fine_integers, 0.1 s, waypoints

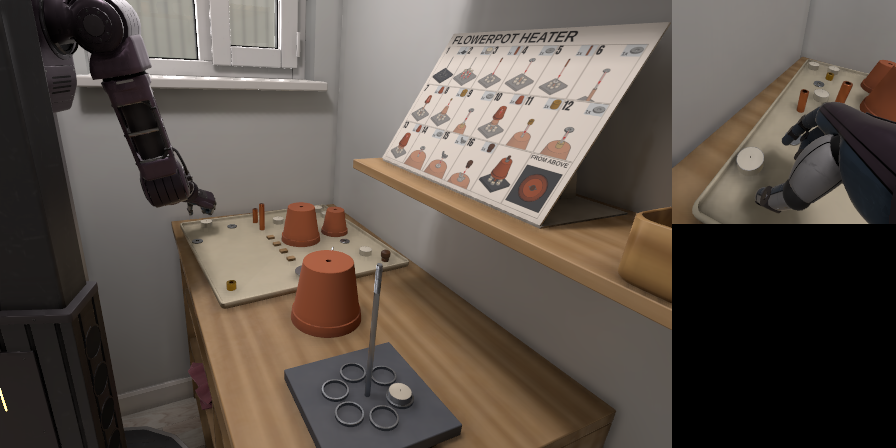R 513 -213 858, 50 22 -84, 40 -91 0, 34, tips 13 7 104, 13 72 105, 5 37 62, -8 34 55, -18 33 50. Base. Camera -763 -464 1319, 92 -13 -37, -12 -99 5
51346,-21298,85764,-28414,-6000,-8428,3430,1258,721,10444,1282,7151,10503,522,3672,6211,-794,3372,5500,-1807,3311,4959,0,0,0

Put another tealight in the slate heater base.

53968,-21507,84062,-28536,-5995,-8278,3455,1269,696,10445,1285,7168,10504,522,3651,6157,-793,3372,5506,-1761,3317,4836,34,18,0
